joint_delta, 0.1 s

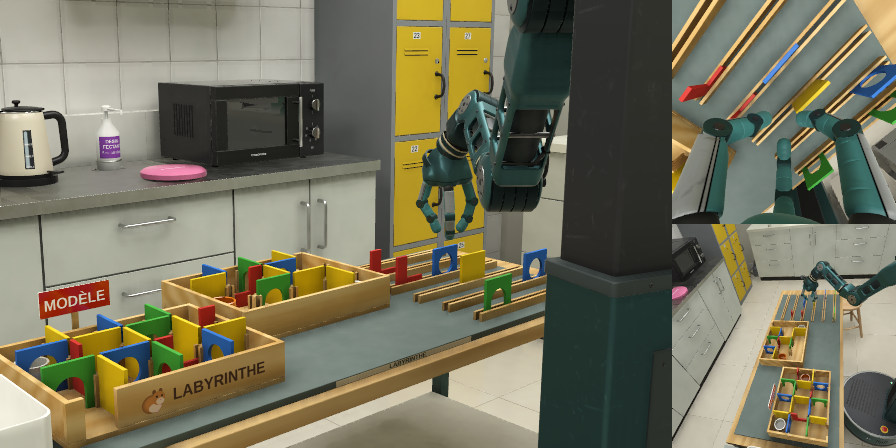R joints 24 31 86 27 -85 128, 581 -181 138, 10 -13 -99, -86 -51 -2, 34, tips 0 -25 152, 22 13 153, -22 13 152. Torso joints 716. Base. Camera -803 724 486, 88 -42 -20, -43 -90 0

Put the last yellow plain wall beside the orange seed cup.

R528512469466540537500t500500500i500500500m500500500 B500500500
